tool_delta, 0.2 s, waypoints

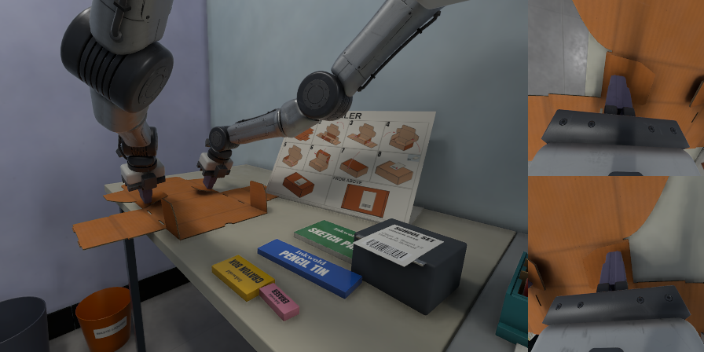R -181 229 862, -39 88 28, 75 11 66, 0. L -327 231 717, -17 92 35, 75 -12 65, 0. Base. Camera 260, 0 23 97, 100 -1 0

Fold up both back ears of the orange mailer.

R511533478498500499501 L507465477503500501500 B500500500
